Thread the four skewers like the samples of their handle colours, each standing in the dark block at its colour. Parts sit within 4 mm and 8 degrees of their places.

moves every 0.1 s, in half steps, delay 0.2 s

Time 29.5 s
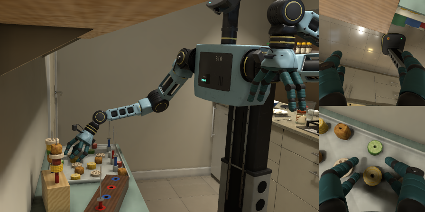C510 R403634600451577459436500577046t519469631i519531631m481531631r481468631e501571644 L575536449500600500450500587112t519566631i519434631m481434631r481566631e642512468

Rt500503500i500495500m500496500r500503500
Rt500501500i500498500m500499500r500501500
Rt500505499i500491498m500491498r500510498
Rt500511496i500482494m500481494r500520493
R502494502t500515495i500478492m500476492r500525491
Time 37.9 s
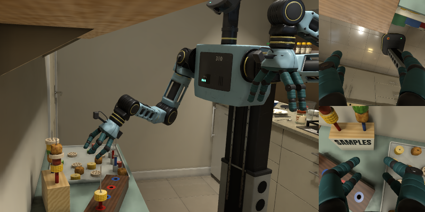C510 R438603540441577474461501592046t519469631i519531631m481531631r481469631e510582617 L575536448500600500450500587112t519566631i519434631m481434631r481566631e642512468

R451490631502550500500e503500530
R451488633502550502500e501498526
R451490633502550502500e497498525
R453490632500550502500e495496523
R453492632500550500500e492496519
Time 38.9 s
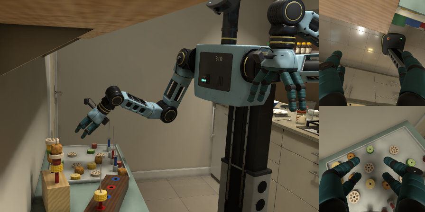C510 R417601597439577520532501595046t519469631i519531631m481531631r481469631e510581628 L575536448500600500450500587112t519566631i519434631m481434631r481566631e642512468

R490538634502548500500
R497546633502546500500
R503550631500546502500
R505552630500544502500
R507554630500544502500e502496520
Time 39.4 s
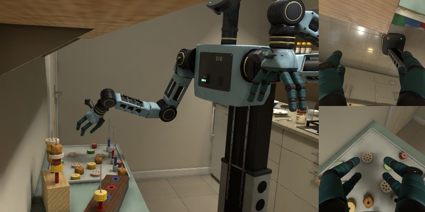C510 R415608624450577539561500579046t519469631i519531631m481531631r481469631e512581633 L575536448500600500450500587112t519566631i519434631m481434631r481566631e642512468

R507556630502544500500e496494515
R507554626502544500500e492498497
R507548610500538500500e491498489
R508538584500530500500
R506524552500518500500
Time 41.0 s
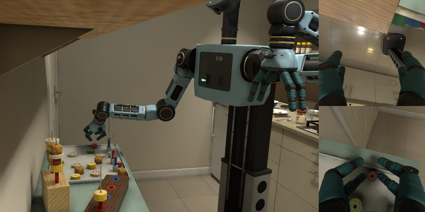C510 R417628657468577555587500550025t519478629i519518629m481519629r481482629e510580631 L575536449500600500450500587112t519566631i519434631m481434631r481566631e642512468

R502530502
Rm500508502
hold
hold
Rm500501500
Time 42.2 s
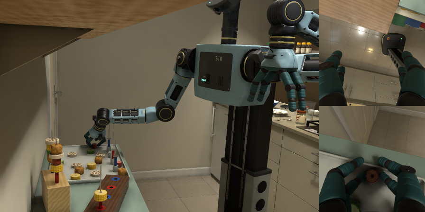C510 R417633657468577555587500550025t519479631i519520631m481522631r481480631e510580630 L575536448500600500450500587112t519566631i519434631m481434631r481566631e642512468

Rt500510497i500483494m500485495r500516494
Rt500501500i500500499m500498500r500502500
R502484500i500503501m500498500
R502460498m500497500
R501440476500492500500
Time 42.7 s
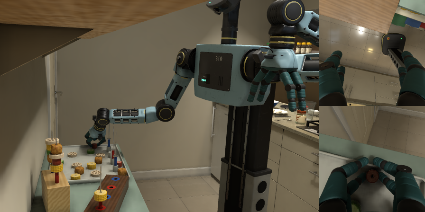C510 R417633657468577555587500550013t519484630i519513630m481520631r481482631e510580630 L575536448500600500450500587112t519566631i519434631m481434631r481566631e642512468

R497434440500478500500r500502499
R497438404500464500500i500501500m500496499
R494446382500456500500r500503499e523510489
R495454372500452500500m500496499e519508490
R495458368500450500500m500496499r500504499e513506488
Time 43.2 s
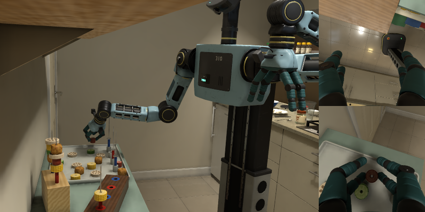C510 R416621644459577549577500564019t519483631i519517631m481519632r481481632e514582628 L575536449500600500450500587112t519566631i519434631m481434631r481566631e642512468

R495458368500450500500e508504485
R497458367500450500500m500496499e502502484
R501460369500450500500m500495499r500505499e500502484
R507464370498450500500r500505498e500502486
R513466372498450500500e500502486
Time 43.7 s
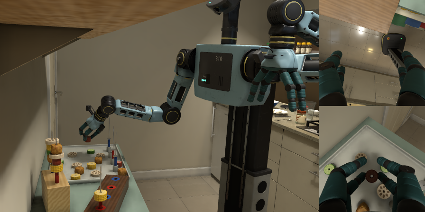C510 R415612616445577533551499586019t519483631i519518631m481518632r481481632e516583625 L575536448500600500450500587112t519566631i519434631m481434631r481566631e642512468

R519466373498450500500m500495498r500506498e500502486
R526468374500448500500e503502488
R532470377500448500500e503500488
R538474379498448500500e503500488
R542474378498450500500m500494498r500506498e500500486
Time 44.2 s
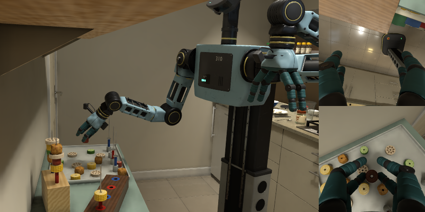C510 R419605589437576512517499599019t519483631i519518631m481518631r481481631e516583623 L575536448500600500450500587112t519566631i519434631m481434631r481566631e642512468

R544476378498450498500r500507498e496500484
R546474380498450500500
R546474380498448500500
R546476380498448500500
R546476380500448498500r500507498
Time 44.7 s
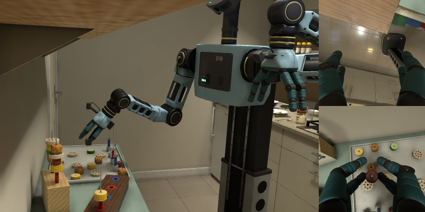C510 R428600563437576489482500598019t519483631i519518631m481518631r481481631e516583619 L575536448500600500450500587112t519566631i519434631m481434631r481566631e642512468

R546476380500450498500m500493498r500508498e476492469
R547474382498450500500
R547474382498450500500
R547474382498450500500
R547474382498448498500r500508498
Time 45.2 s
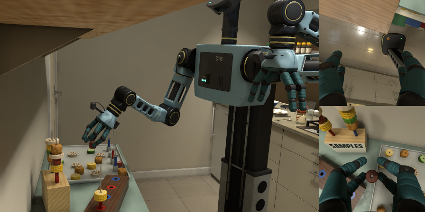C510 R438595537445577467449499586019t519483631i519518631m481518631r481482631e512582612 L575536448500600500450500587112t519566631i519434631m481434631r481566631e642512468

R549474382498448498500
R549474382498448498500m500492498e467472445
R549474382498450500500r500509498e467468443
R547474382498450500500
R549474382498450500500
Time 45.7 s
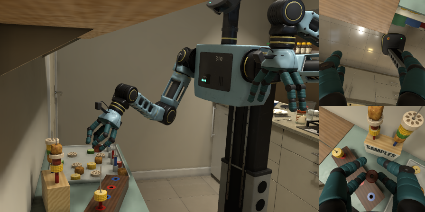C510 R448590512460577450422500562019t519483631i519518631m481518631r481482631e506577600 L575536448500600500450500587112t519566631i519434631m481434631r481566631e642512468

R549472384498448500500
R544474394498454500500m500491497r500509497
R538478411500460500500
R527484438498472500500
R516490468
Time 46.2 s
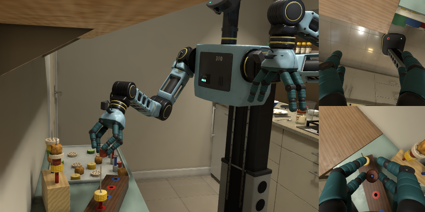C510 R459585487480577439405500531019t519483631i519518631m481519631r481482632e502568587 L575536448500600500450500587112t519566631i519434631m481434631r481566631e642512468

Rm500490497r500509496
hold
hold
hold
R493498479m500490496
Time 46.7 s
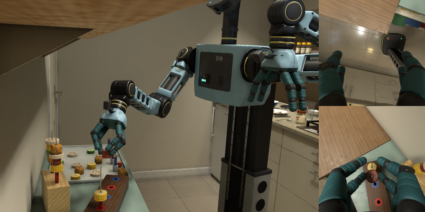C510 R460584484483576438404500526019t519483631i519518631m481519631r481482631e501566584 L575536448500600500450500587112t519566631i519434631m481434631r481566631e642512468

R487500457
R484502448m500489496
R487506455500500500500
R493508473
R499512488r500510497
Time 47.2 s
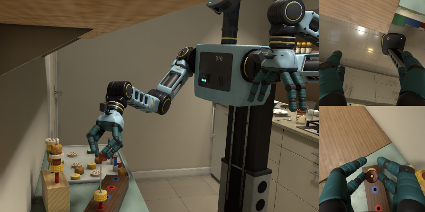C510 R458585476483577438404500526019t519483631i519518631m481518631r481482631e500560578 L575536448500600500450500587112t519566631i519434631m481434631r481566631e642512468

R500518500
R500526504
R500544504
R502564504
R502580504m500489497
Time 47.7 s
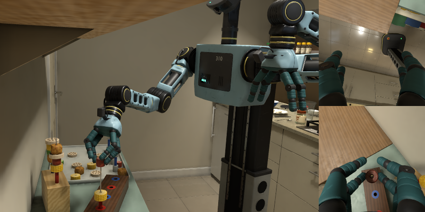C510 R457591474483577438404500526019t519483631i519518631m481518631r481482631e501559576 L575536448500600500450500587112t519566631i519434631m481434631r481566631e642512468

R502588504r500511497
R503584506
R503570506
R502544504
R500520504
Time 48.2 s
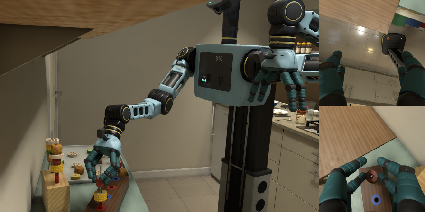C510 R457607474483577438404500526019t519483631i519518631m481518631r481482631e503561577 L575536448500600500450500587112t519566631i519434631m481434631r481566631e642512468

hold
hold
Rr500512496
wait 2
Rt500494500i500506500m500494497r500506497
Rt500482500i500518500m500508498r500492498
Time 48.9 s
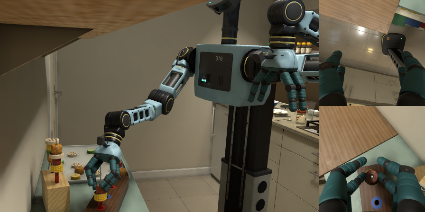C510 R457609475483577438404500526019t519483631i519518631m481518631r481482631e503561576 L575536448500600500450500587112t519566631i519434631m481434631r481566631e642512468

Rt500481500i500519500m500514498r500486498
Rm500517499r500483499
Rm500514501r500486501
Rm500509501r500491501
Rt500499500
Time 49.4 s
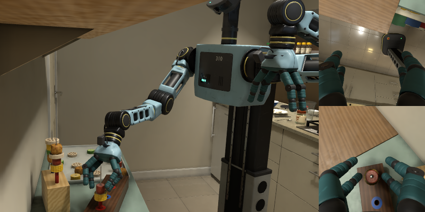C510 R457609474483577438404500526056t519463631i519536631m481533630r481467630e503561576 L575536448500600500450500587112t519566631i519434631m481434631r481566631e642512468

hold
R503496506
R507482521
R509466543
R505458576500506500500e502554568
R494458603500512500500
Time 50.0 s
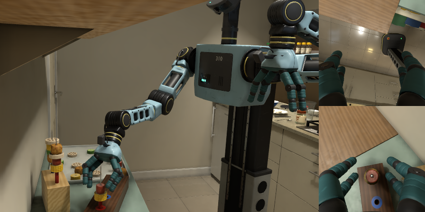C510 R458608476483577438404500526058t519463631i519537631m481537631r481463631e504564579 L575536448500600500450500587112t519566631i519434631m481434631r481566631e642512468

R480472623500520498500
R467484629500526498500
R461494631500528498500
R457496632502530500500
R457498632502530500500
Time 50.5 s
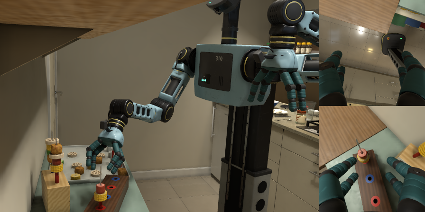C510 R454602498476576440407500537058t519463631i519537631m481537631r481463631e505576598 L575536448500600500450500587112t519566631i519434631m481434631r481566631e642512468

R455496632502530500500e512522581
R455498632500530500500
R455498634500530500500
R457498634500530500500
R457498634502530500500
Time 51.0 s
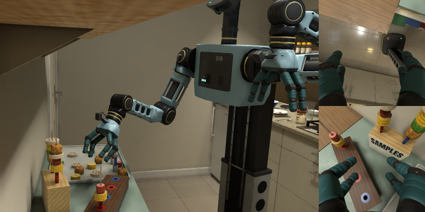C510 R444601527463576447418501558058t519463631i519537631m481537631r481463631e509581615 L575536448500600500450500587112t519566631i519434631m481434631r481566631e642512468

R455496632502530500500
R455498632502530500500
R455498632500532500500e515498563
R455498634500532500500
R455496634500530500500
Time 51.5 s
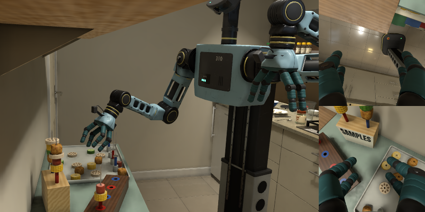C510 R435600551454577455431501572058t519463631i519537631m481537631r481463631e513582629 L575536448500600500450500587112t519566631i519434631m481434631r481566631e642512468

R457498634502530502500
R461504633502530500500
R467512635502530500500
R477522634500530500500
R489536632500530502500e546492545
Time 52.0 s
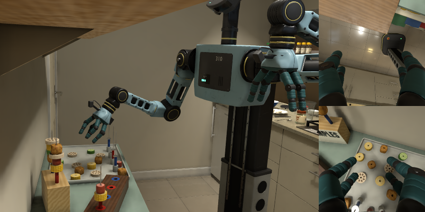C510 R426601579446577466447501585058t519463631i519537631m481537631r481463631e517581639 L575536448500600500450500587112t519566631i519434631m481434631r481566631e642512468

R503550627502528502500
R514564621502526500500
R525574612502522500500
R532580603502520500500
R532574585502516500500
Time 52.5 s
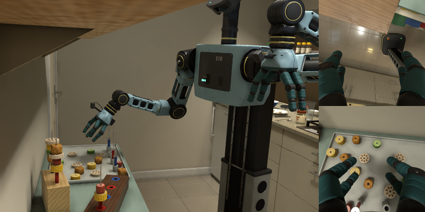C510 R425610605440577477465501594058t519463631i519537631m481537631r481463631e528579648 L575536449500600500450500587112t519566631i519434631m481434631r481566631e642512468

R528560567500512500500
R519538540500508500500
hold
R505506507
hold
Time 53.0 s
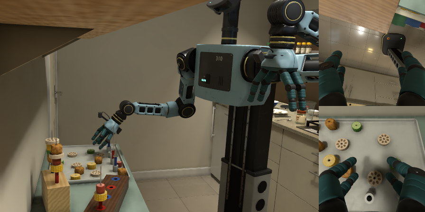C510 R430622620438577483474501597058t519463631i519537631m481537631r481463631e537579650 L575536449500600500450500587112t519566631i519434631m481434631r481566631e642512468

hold
hold
R500526504
R501552506
R501566506
R502560504
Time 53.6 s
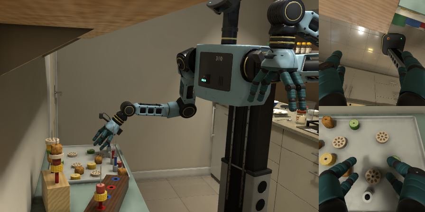C510 R430625620438577483474500597058t519463631i519537631m481537631r481463631e537579649 L575536448500600500450500587112t519566631i519434631m481434631r481566631e642512468

R502540502e498502496
Re498500500
hold
hold
hold
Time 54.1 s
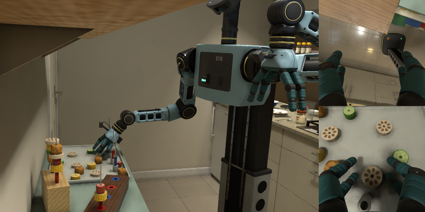C510 R430634620438577483474500597058t519463631i519537631m481537631r481463631e537579648 L575536448500600500450500587112t519566631i519434631m481434631r481566631e642512468

R500500502t500505500i500495500m500495500r500505500
hold
Rt500505500i500495500m500495500r500505500
Rt500505500i500495500m500495500r500505500
Rt500505500i500495500m500495500r500505500
Rm500495500r500505500
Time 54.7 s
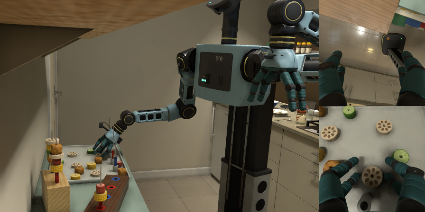C510 R430634621438577483474500597049t519468631i519533631m481533631r481467631e537579648 L575536448500600500450500587112t519566631i519434631m481434631r481566631e642512468

Rt500507499i500489498m500490499r500510499
Rt500514496i500478493m500478494r500522494
R500486502t500518494i500472490m500471490r500529490
R500460502t500496501i500506501m500499500r500501500
R500426502
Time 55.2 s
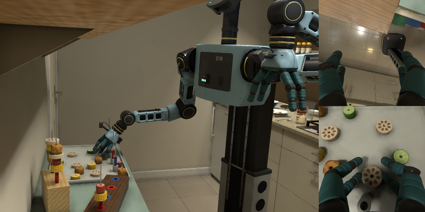C510 R430634621438577483474500597021t519480629i519517628m481528631r481472631e537579648 L575536448500600500450500587112t519566631i519434631m481434631r481566631e642512468

R502394502i500519506
R497382488500496500500m500498500r500502500e487488524
R485390461500486500500m500497500r500503500e464488522
R478408432500474500500
R472426403500464500500r500504500
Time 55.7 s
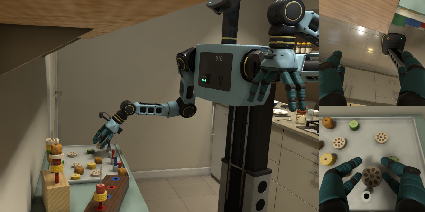C510 R429615619438577482472500596038t519473631i519527631m481529631r481470631e536578652 L575536449500600500450500587112t519566631i519434631m481434631r481566631e642512468

R477442386500458500500m500496500
R483450375500454500500
R497456369498454500500m500495499r500504499
R509462368498454500500r500505499
R521468369498454500500
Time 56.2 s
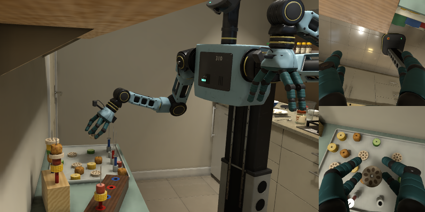C510 R425602595446577466446499584038t519473631i519527631m481529632r481471632e520577650 L574536448500600500450500587112t519566631i519434631m481434631r481566631e642512468

R531474370498454500500m500495499
R539478371498456500500r500506499e451500463
R547482370498456500500
R551484371498458500500m500494499
R551486371498460500500
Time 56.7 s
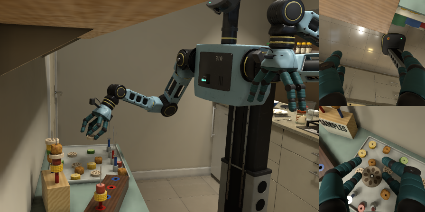C510 R431597570458577452425499566038t519473631i519527631m481529631r481471632e509577642 L575536448500600500450500587112t519566631i519434631m481434631r481566631e642512468

R551486371498464498500m500494498r500507498
R549484369498466498500
R549482367498470498500m500493498
R547480368498474500500r500507499
R543478368498480500500r500507499
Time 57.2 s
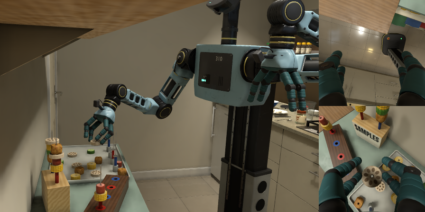C510 R441594543472577443410500544038t519473631i519527631m481529631r481472631e502577628 L575536448500600500450500587112t519566631i519434631m481434631r481566631e642512468

R539474367498484500500
R539472367498486500500m500492499r500508499
R541472366498486500500
R543474368498484500500
R545474370498482500500
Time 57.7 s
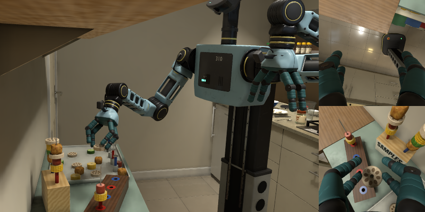C510 R450590515480577440405500532038t519473631i519527631m481529631r481471631e498574607 L575536448500600500450500587112t519566631i519434631m481434631r481566631e642512468

R545476382498482502500m500491499r500509498
R539478403498482502500
R530484432
R518490464498492500500
Rr500509498
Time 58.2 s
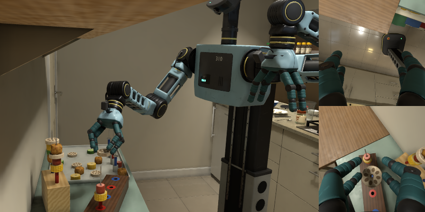C510 R458585490487577438402500520038t519473631i519527631m481529631r481472631e497567590 L575536448500600500450500587112t519566631i519434631m481434631r481566631e642512468

Rm500490498
R502498502
Rr500510498
R502498496
R495498472m500489498
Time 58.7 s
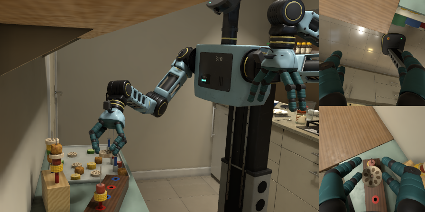C510 R460585487489577437402500518038t519473631i519527631m481529631r481472631e497566588 L575536448500600500450500587112t519566631i519434631m481434631r481566631e642512468

R490498449
R489502437m500489497
R491506441
R494510462m500489497
R498512484r500511497
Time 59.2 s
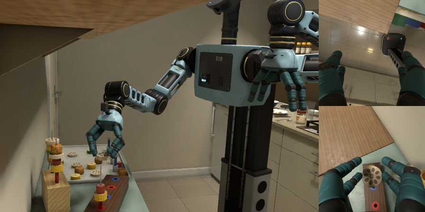C510 R458585478489577437402500518038t519473631i519527631m481528631r481472631e497559580 L575536448500600500450500587112t519566631i519434631m481434631r481566631e642512468

R500518500
R500526504m500489497
R500550504
R502574502
R502584502m500488498r500512498
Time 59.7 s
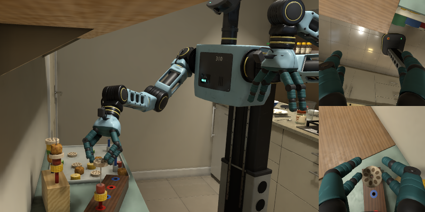C510 R458589475489577437402500518038t519473631i519527631m481528631r481472631e498558578 L575536448500600500450500587112t519566631i519434631m481434631r481566631e642512468

R502574502
R502548504
hold
hold
R500500504r500513497
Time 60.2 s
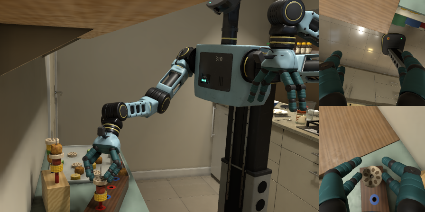C510 R458604474489577437402500518038t519473631i519527631m481528631r481472631e500560578 L575536448500600500450500587112t519566631i519434631m481434631r481566631e642512468

hold
Rm500487497
Rt500496500i500504500m500491498r500510498
Rt500492500i500508500m500496498r500504498
Rt500492500i500508500m500498499r500503499
Rm500499499r500501499
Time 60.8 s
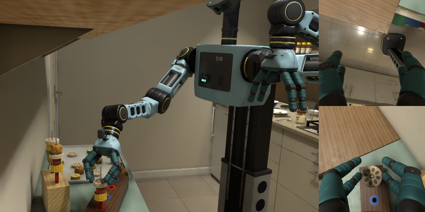C510 R458604474489577437402500518044t519470631i519530631m481529631r481471631e500560578 L575536448500600500450500587112t519566631i519434631m481434631r481566631e642512468

Rm500500499r500500499
Rm500501499r500499499
Rm500501500r500498500
Rm500502500r500498500
Rm500504501r500496501
R505486522m500504501r500496501e492512519
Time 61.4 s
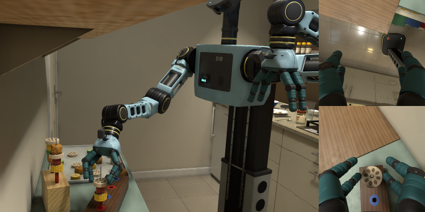C510 R458604475489577437402500518055t519464631i519535631m481531630r481469630e500560578 L575536448500600500450500587112t519566631i519434631m481434631r481566631e642512468

R507472543m500504501r500496501
R499464577500506500500
R484470601500516500500
R459488614500526498500
R437510616500534500500
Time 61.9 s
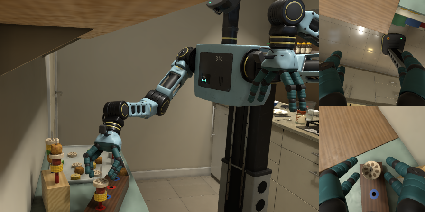C510 R458600482487577437402500520055t519464631i519535631m481535631r481465631e499567587 L575536448500600500450500587112t519566631i519434631m481434631r481566631e642512468

R422524612500540500500
R416532610500542500500
R414534611500544500500
R414534611500544500500e500514554
R415532613500544500500
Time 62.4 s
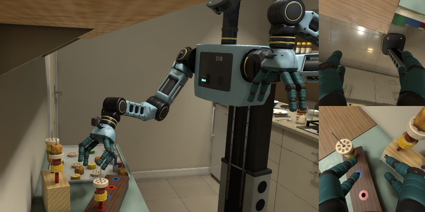C510 R444603505472576442410500543055t519464631i519535631m481535631r481465631e500574602 L575536448500600500450500587112t519566631i519434631m481434631r481566631e642512468

R415532613500544500500
R415534613500544500500
R414534611502544502500
R416534610502544502500
R416532608502544502500
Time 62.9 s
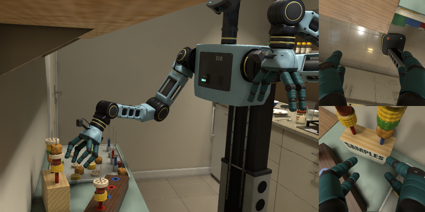C510 R425610528456577453428501569055t519464631i519535631m481535631r481465631e500576611 L575536448500600500450500587112t519566631i519434631m481434631r481566631e642512468

R416532610500544500500e488496520
R416532610500544500500e484492516
R416532610500544502500e479488511
R418532610500542502500
R429528597500538502500
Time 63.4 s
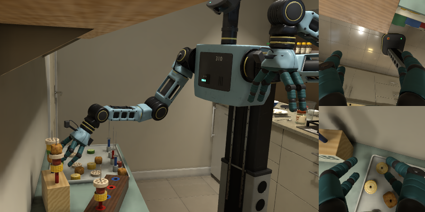C510 R406617550444577469452501588055t519464631i519535631m481535631r481465631e497575615 L575536448500600500450500587112t519566631i519434631m481434631r481566631e642512468

R443522579500532500500
R462514553
hold
R493500511502504502500
hold
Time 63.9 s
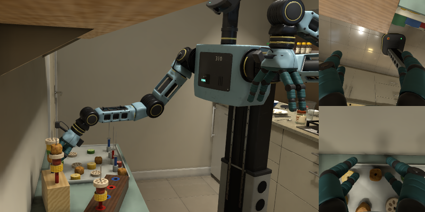C510 R393623567439577482473501596055t519464631i519535631m481535631r481465631e493572615 L575536448500600500450500587112t519566631i519434631m481434631r481566631e642512468

hold
R502500502
R502508502
R502532502
R502550502
